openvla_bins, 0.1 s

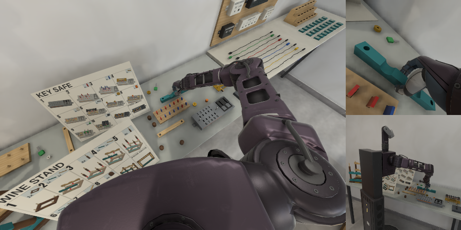R 28 -152 774, 1 45 89, -52 -76 39, 28, tips 13 20 104, 20 61 105, 5 60 105, -9 34 55, -18 33 50. Base. Camera 644, 0 -45 -89

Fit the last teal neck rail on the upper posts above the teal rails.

128 128 129 128 128 128 71 128 128 128 128 126 128 128 126 128 128 128 128 128 128 128 128 128 128
